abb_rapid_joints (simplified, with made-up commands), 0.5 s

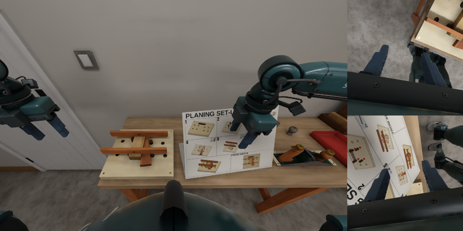R joints 116 58 -105 126 -75 87 -25, 355 -212 253, 1 2 -100, -100 -1 -1, 60. L joints 125 84 -110 118 -79 101 -135, 348 382 272, -1 0 -100, 18 -98 0, 59. Torso joints 479. Base. Head 0 41. Camera 114 0 555, 75 0 -66, 0 -100 0
T_ROB_R: MoveAbsJ [115.8,58.2,-105.3,126.4,-75.2,86.6,-24.6], v10, fine, tool0;
T_ROB_R: g_MoveTo 60.0;
T_ROB_L: MoveAbsJ [124.6,83.6,-109.7,118.3,-79.5,101.4,-134.8], v10, fine, tool0;
T_ROB_L: g_MoveTo 59.5;
Set_torso [479.1];
Set_base [0.0,0.0,0.0];
Set_head [0.0,41.2];

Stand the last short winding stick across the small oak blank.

T_ROB_R: MoveAbsJ [113.9,70.9,-106.8,126.6,-80.3,89.4,-36.1], v150, fine, tool0;
Set_base [0.0,0.3,0.0];
